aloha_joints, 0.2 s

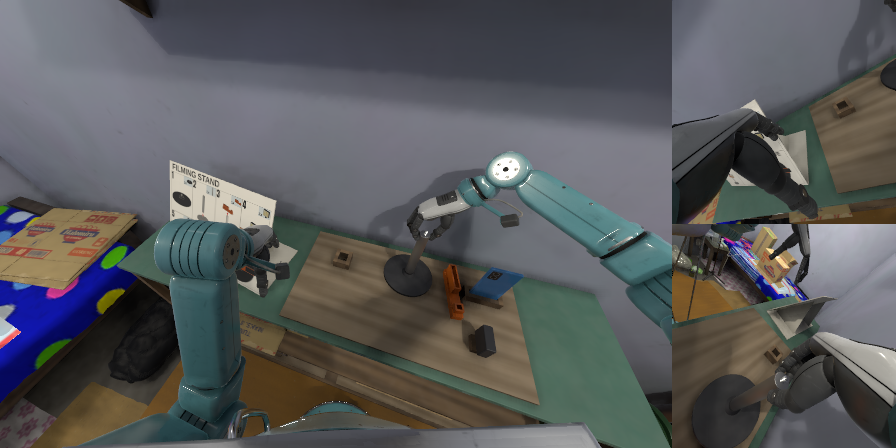R joints 58 50 -52 87 97 -72 -54, 491 -242 201, 1 2 -100, 19 98 2, 19, tips 15 28 124, 21 63 125, 4 60 125. L joints 17 -8 -19 138 -16 -115 7, 392 130 236, 0 0 -100, -100 1 0, 96, tips 15 12 123, 21 -106 124, 4 -106 125. Torso joints 383. Base. Camera 124 -3 640, 69 -2 -73, -3 -100 0
[0.291, -0.145, -0.334, 2.401, -0.286, -2.016, 0.120, 1.00, 0.015, 0.012, 0.123, 0.021, -0.106, 0.124, 0.004, -0.106, 0.125, 1.014, 0.881, -0.916, 1.524, 1.698, -1.263, -0.942, 0.20, 0.015, 0.028, 0.124, 0.021, 0.063, 0.125, 0.004, 0.060, 0.125, 0.383, 0.000, 0.000, 0.000]

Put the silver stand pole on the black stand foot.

[0.291, -0.145, -0.334, 2.402, -0.286, -2.016, 0.120, 1.00, 0.015, 0.012, 0.123, 0.021, -0.106, 0.124, 0.004, -0.106, 0.125, 0.947, 0.983, -0.920, 1.740, 1.475, -1.052, -0.436, 0.04, 0.019, 0.039, 0.122, 0.021, 0.055, 0.123, 0.004, 0.060, 0.124, 0.383, 0.000, 0.000, 0.000]
